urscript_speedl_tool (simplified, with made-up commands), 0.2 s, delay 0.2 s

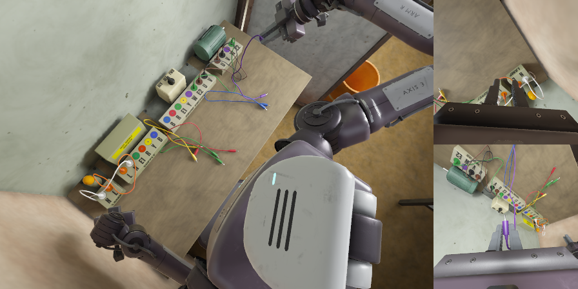R 183 665 522, -56 83 -1, 17 10 -98, 12. L -283 888 -26, -17 98 12, -97 -15 -17, 24. Base. Camera 1939, 4 97 25, 100 -5 0

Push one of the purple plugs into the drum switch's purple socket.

right: speedl(in_tool([-0.187, 0.042, -0.174, -0.34, -0.41, -0.17]), a=5)
right: rq_move(254)
left: speedl(in_tool([0.000, 0.000, 0.000, 0.00, 0.00, 0.00]), a=5)
left: rq_move(200)
set_base([0.000, 0.000, 0.00])
